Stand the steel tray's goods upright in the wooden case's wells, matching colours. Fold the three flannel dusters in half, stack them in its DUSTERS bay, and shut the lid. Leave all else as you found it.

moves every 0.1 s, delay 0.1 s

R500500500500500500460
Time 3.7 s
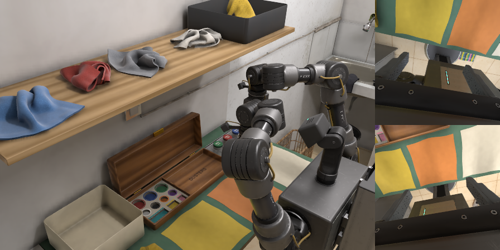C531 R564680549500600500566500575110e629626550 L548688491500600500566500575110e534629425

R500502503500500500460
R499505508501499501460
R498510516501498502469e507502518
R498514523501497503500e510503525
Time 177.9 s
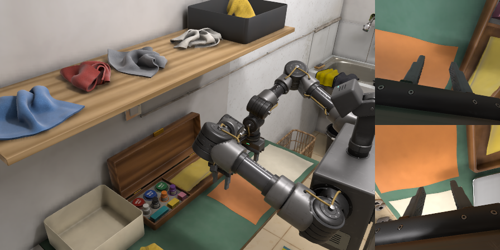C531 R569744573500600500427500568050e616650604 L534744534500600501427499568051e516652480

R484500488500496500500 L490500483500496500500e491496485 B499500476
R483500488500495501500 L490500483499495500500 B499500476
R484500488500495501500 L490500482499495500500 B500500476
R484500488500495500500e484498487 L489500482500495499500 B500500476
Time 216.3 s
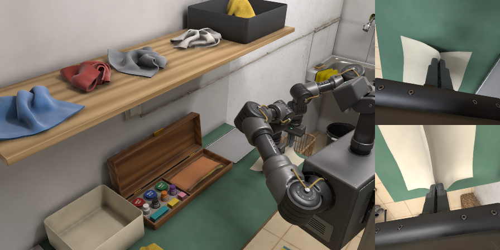C531 R627751616500600500425500566002e683657614 L593751577500600500425500566003e557662532

R500494500 L500495500
R500491499500500501500 L500490500
R500488499 L500487499501500501500
R501484500 L500484499
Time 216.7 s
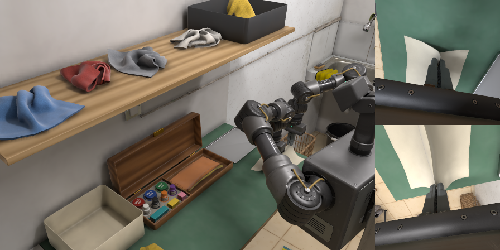C531 R627747616499600500425499566002e685655613 L593747577499600500425499566003e557659531

R500480500501500501500e504486495 L500481500e504479495
R500478499 L500478500500500501500e506474493
R500475499 L500475499501500501500e504478494
R500474499501500501500 L500475499501500501500
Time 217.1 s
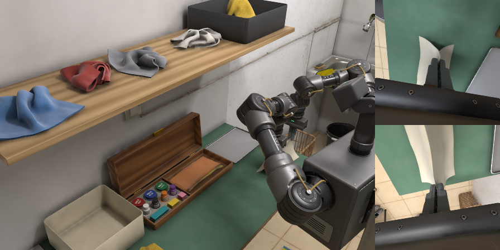C531 R627739616498600501425498566002e686651612 L593739577498600501425498566003e559652529

R499476499 L498476499501500501500
R496479499501500501500 L496478499
R494481498 L494481498500500501500e501480491
R492484497e495486494 L492484497e499480491
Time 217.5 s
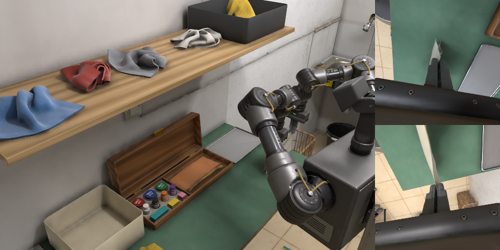C531 R626728616496600503425495566002e688644609 L592728576497600502425496566003e559643526

R490487496501500501500e492483493 L490487496501500501500e495485491
R487489495e491485493 L487489495502500501500
R484492494502500502500e492491496 L484492494502500502500
R481494494503500503500 L481494494502500503500
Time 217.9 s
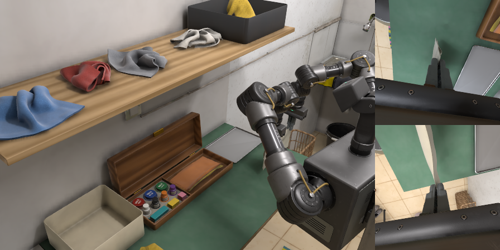C531 R621724613494600505425493566002e684638606 L586724574495600505425493566003e556637522

R479496493503500503500 L479496493502500503500
R476498492502500503500 L476498492502500503500
R473498491502500503500 L473499491503500503500
R473499491503500503500 L472499490503500503500
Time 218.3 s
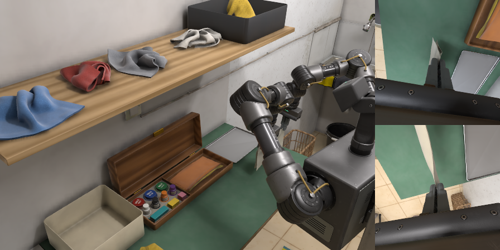C531 R611722610490599508426487566002e677637606 L577723571490599508426487566003e548635518

R473499490503499503500 L472499490502500503500
R473499490502499503500 L473499491502500503500
R473499491502500503500e478496495 L473499491502500503500
R473499491503500503500 L473499491502500503500
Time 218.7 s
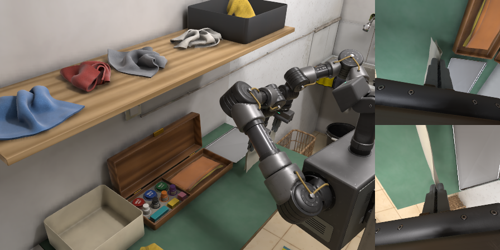C531 R599722606486598511426482565002e667637604 L565722567486598512426482565003e539633513

R473499491503500503500 L473499490502500503500
R473499490502500503500 L473499490502500503500
R473499491502500503500 L473498491502500503500
R473499491503500503500 L473499491502500502500
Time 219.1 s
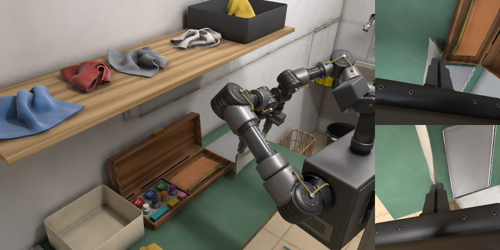C531 R587722602482597515427477564002e658636602 L553722563482597515427476564003e532632507

R473499491503500503500 L473499491503500502500
R473499491503500503500 L473499491503500503500
R473499491502500503500e479498490 L473499491502499503500
R473499492503500504500 L473499492502500503500
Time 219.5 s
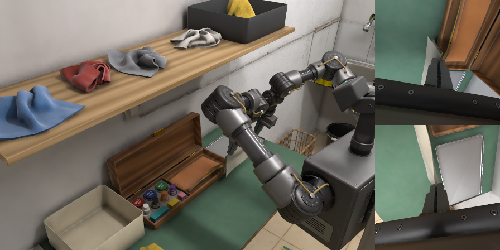C531 R576721598478596519428472563002e648636598 L542721559478596519428471563003e524632500

R473499493503500504500 L473499493503500504500
R472499494503500503500 L472499494503500504500
R472499495503500503500 L471500495503500503500
R472500496503500503500 L471500496503500503500e487500485
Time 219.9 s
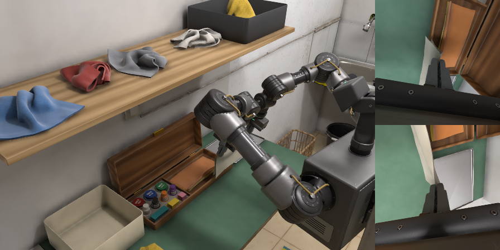C531 R564721595474594523429465562002e639637593 L530721556474594523430465562003e517633494

R472500496502500503500 L472500496502500503500
R472500497502500503500 L472499497502500503500
R472500498503500503500 L472500498502500503500
R471500499503500503500 L471501499503500503500
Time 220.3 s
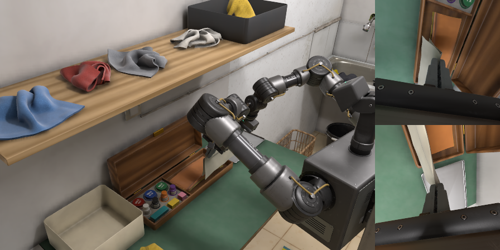C531 R552721594470592526431461561002e629640589 L517721555470592526431460561003e512633488

R471500500503500504500 L471501500503500503500e486510488
R471501501503500504500 L471501501503500503500
R472501501503500503500 L472501501503499503500
R472501502503500504500 L472501502503499504500
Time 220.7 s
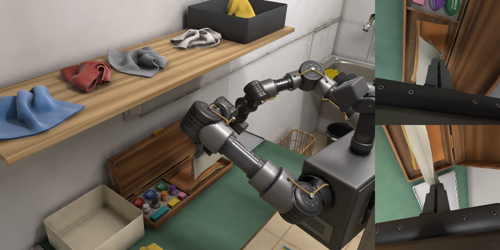C531 R539722594466590529433455559002e621643583 L505722555466589529433455559003e507637483

R472501504504500504500 L472500504503500504500
R473502507504500504500 L473501507503500503500
R474502509503500503500 L474502509503500503500
R476502510502500503500 L476503510
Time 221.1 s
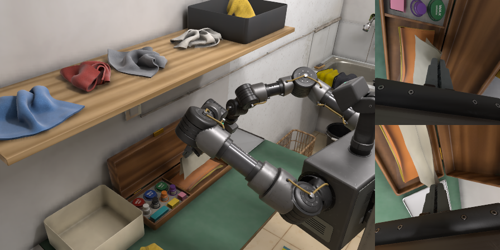C531 R527722597462586533435450557002e613648577 L493723558462586533435450557003e504641481

R479502511 L479503511502500502500
R482502512501500502500 L482502512
R485503512502500502500 L485502511501500502500
R488502510 L488502510
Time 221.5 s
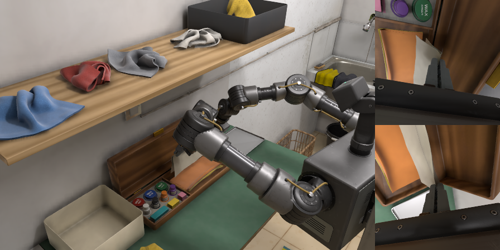C531 R519724601460585534436447556002e608653573 L485724562460585534436447556003e503644482

R490502509501500501500 L490502509501500501500
R492501507501500501500 L492501507
R493500505 L494501506501500501500
R496500503 L497500504
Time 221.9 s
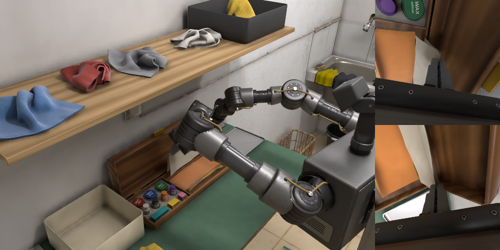C531 R515724605459584535437446555002e605657570 L481725566459584535437446555003e503646484

hold
hold
hold
hold
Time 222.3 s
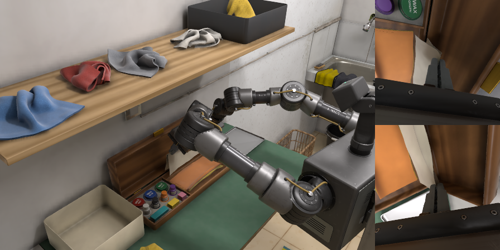C531 R515724605459584535437446555002e604658570 L481725566459584535437446555003e503646484

hold
hold
hold
hold
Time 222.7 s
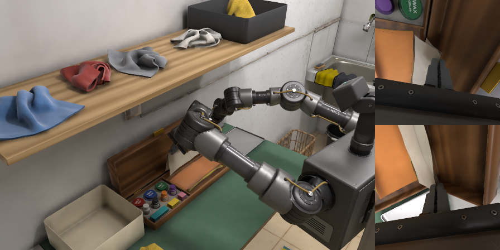C531 R515724605459584535437446555002e604657570 L481725566459584535437446555003e503646484

hold
hold
hold
hold
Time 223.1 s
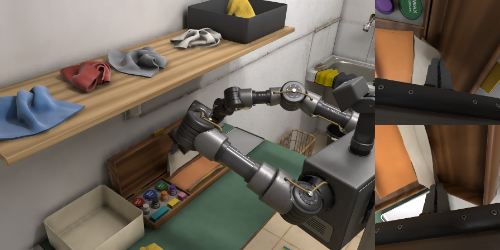C531 R515724605459584535437446555002e604657570 L481725566459584535437446555003e503646484

hold
hold
hold
hold
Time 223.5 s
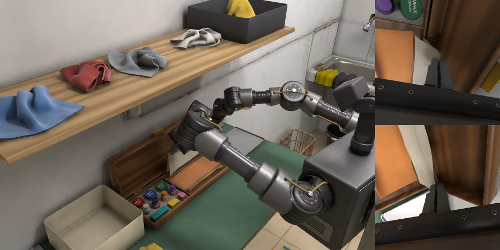C531 R515724605459584535437446555002e604657570 L481725566459584535437446555003e503646484

hold
hold
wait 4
R501502500 L501502499
R502505499 L501505498
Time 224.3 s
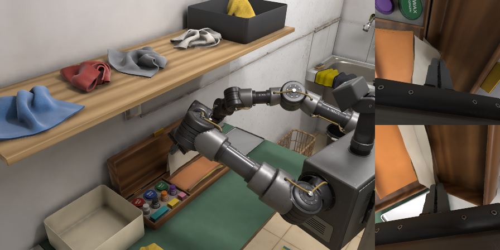C531 R515724605459584535437446555002e604658570 L481725566459584535437446555003e503646484

R502508499 L502508498
R502508499 L502509498
R501509500 L501509499
R500508501 L499508501
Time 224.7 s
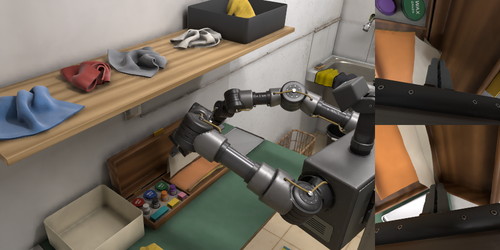C531 R516728604459584535437446555002e605659571 L481728565459584535437446555003e502648484

R497508503 L497507502
R496507503 L496507503
R496507503 L496507503
R497506503 L497507503
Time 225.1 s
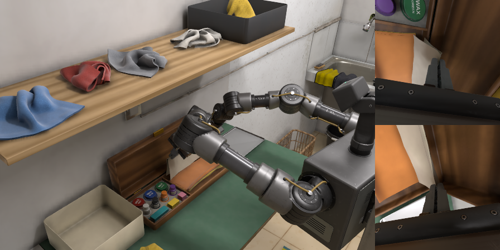C531 R515731605459584535437446555002e603662570 L480731566459584535437446555003e502650486

R500506500 L501506500
R504506497501500501500 L504505497
R506504495 L506504495
R507502494500500500500 L507503494
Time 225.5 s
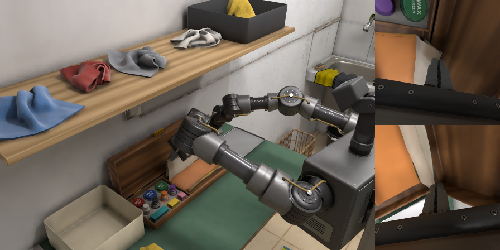C531 R515734605458583536437445555002e604663572 L481734566459584535437446555003e502651486

R507502494 L507502494e499496495
R507503494 L506502494e499497496
R507503494 L507503494e499498497
R507503495 L507503494500500500500e499499497
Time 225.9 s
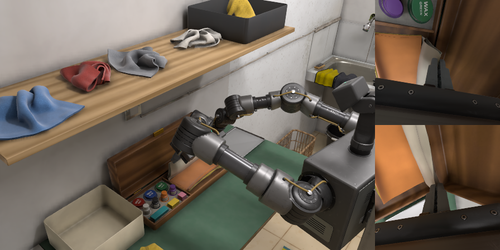C531 R518735603459584536437445555002e607661575 L483735563459584536437445555003e501651485

R506503495 L506503494
R506504495 L506504495
R506505495 L506505495
R505506495 L506506495
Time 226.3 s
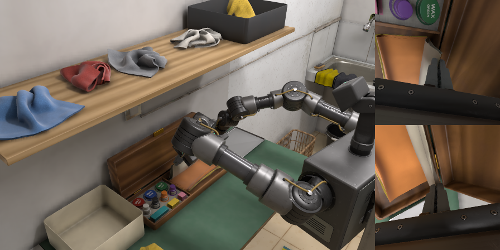C531 R521737600459584536437445555002e608661577 L486737561459584536437445555003e501651484

R505506495 L505506495
R505505495e502496501 L505506495
R505505496e502496501 L505505496
R504504497e503500503 L504504497
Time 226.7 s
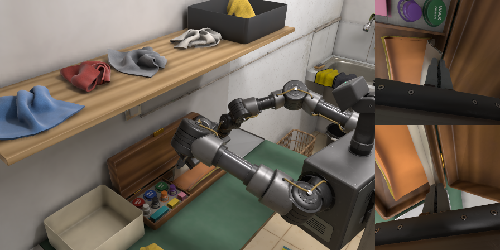C531 R523739598458584536437445555002e609660578 L488740559459584536437445555003e500652483

R503502498 L502502498
hold
R500500500
hold
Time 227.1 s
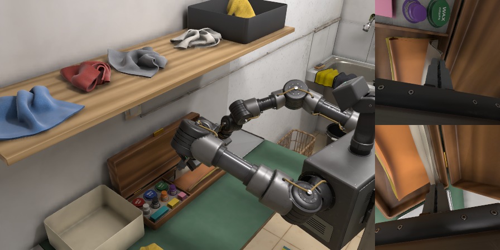C531 R523740598459584536437445555002e609660579 L489740559459584536437445555003e500652483

hold
hold
R502502499 L502502498
R504505497 L504505497
R506507495 L506507495
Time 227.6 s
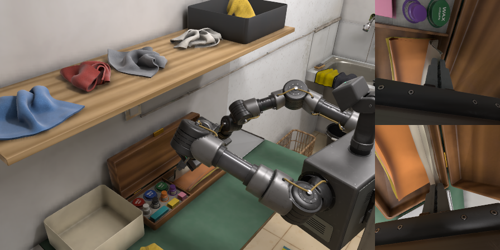C531 R524741597459584536437445555002e610661579 L490741558459584536437445555003e500652483

R507508494 L507509494
R507510494 L507510494
R507510494 L507510494
R507510494 L507509493
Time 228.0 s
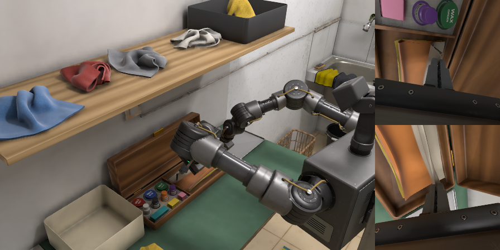C531 R527745595459584536437445555002e611662581 L492745556459584536437445555003e499654484

R507510494 L507509493
R507510494 L507510494
R507509494 L507510494e497510500
R507510493 L507510494e496512499
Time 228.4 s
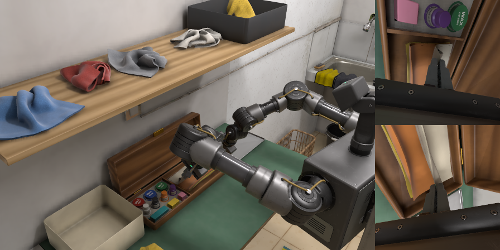C531 R530749592458584536437445555002e612664582 L495749553459584536437445555003e499657484

R507510494 L507510494e495512497
R507510493 L507510493
R507510494 L507509494
R507510494 L507510494
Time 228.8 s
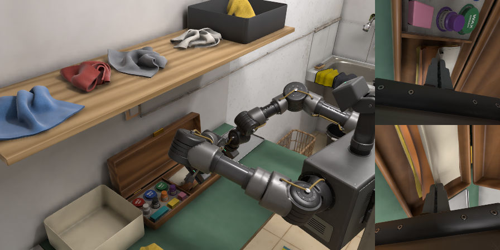C531 R532753590459584536437445555002e612666583 L498753550459584536437445555003e498662484

R506509495 L506509495
R505507496 L505508496
R504506497 L504506496
hold
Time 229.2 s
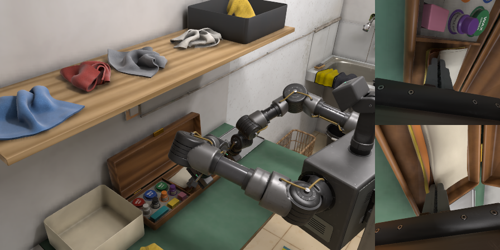C531 R535757588459584536437445555002e612668584 L501757548459584536437445555003e497664485

R501501499
L500500500
hold
R500499500500500500511 L500500500500500500511
hold
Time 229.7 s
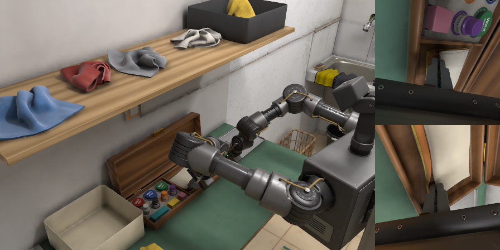C531 R535758587459584536437445555002e612668584 L501758548459584536437445555003e497664485

hold
hold
R501500500 L501499500
R502498499e499495498 L502497499
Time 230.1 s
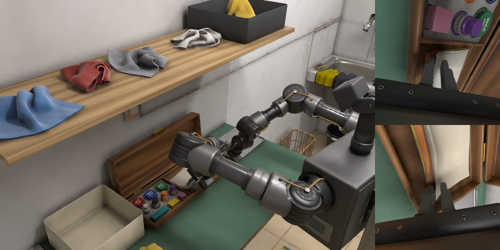C531 R535757587459584536437445555013e612668584 L501758548459584536437445555014e497664485

R503495498 L503494498
R504491496 L504492496
R505489495 L505490495
R505489496 L505489496
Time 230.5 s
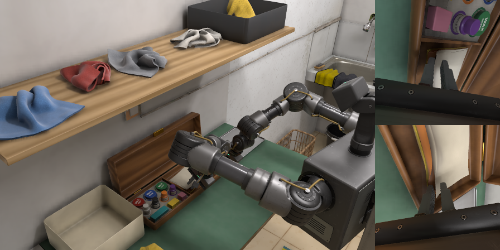C531 R537755586458584536437445555013e613664584 L502755547459584536437445555014e498661484

R504490497 L504489497
R502492497499500499500 L503492498
R501494498 L502495499499500499500
R500497499498500498500 L501497500498500498500
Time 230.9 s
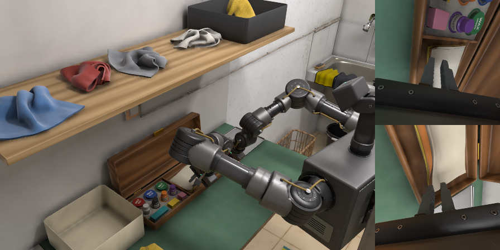C531 R538751585459584535437446555013e614661584 L504751546459584536437446555014e498659483

R500498499498500497500 L500498500498500497500
R500498500498500497500 L500498500498500497500
R500498500498500498500 L500498500498500498500
R499498499498500498500 L501498501497500498500
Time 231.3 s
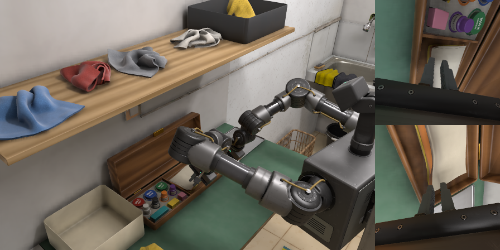C531 R538750585462587533435450557013e614661584 L504750546462586533435450557014e498658482

R499498500497500497500 L501498502497500497500
R499498500497500497500 L500497502497500496500
R499497500497500497500 L499497501497500496500
R498497500497500496500 L500497501497500496500
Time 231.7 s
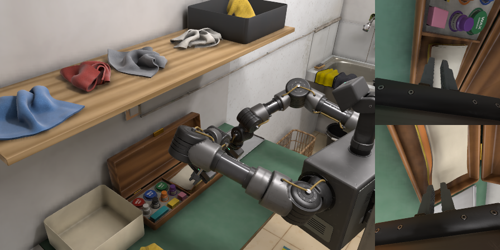C531 R538749585466589529433455559013e613661583 L504749546466590529433455559014e498657482

R498497500496500495500 L500497502497500496500
R498497500496500495500 L500497502496500496500
R498497500496500496500 L500497502496500496500
R499497500497500497500 L500497502497500496500
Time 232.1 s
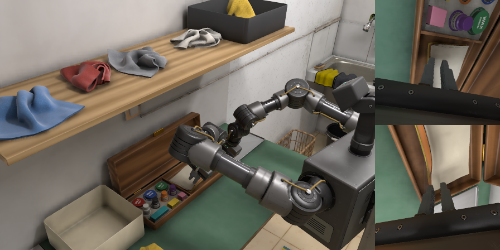C531 R537748585472593524430463561013e611660581 L504748547472593524430463561014e498656482

R500497500497500497500 L500497501497500497500
R499497500498500497500 L500498501498500498500
R499498500499500498500 L500498501498500498500
hold
